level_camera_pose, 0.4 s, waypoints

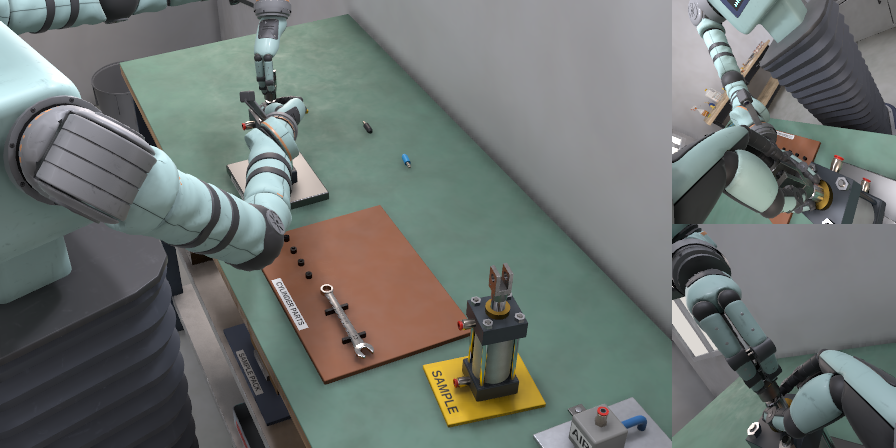R -139 882 1458, -52 31 79, 83 0 55, 7, tips 14 26 104, 14 53 105, 5 38 53. L -144 840 1460, 1 100 -1, 5 1 100, 19, tips 13 -22 104, 18 -53 106, 3 -54 105. Base. Camera 1066, -2 62 78, 100 3 0
R465721615448531579583500555007t500500500i500500500m500500500 L464710615501600499505501600019t500500500i500500500m500500500 B500500500

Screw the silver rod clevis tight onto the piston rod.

R465720615447531579583500555000t503518494i502483494 L464710615501600499504501600004t500496499i500504499m500502499
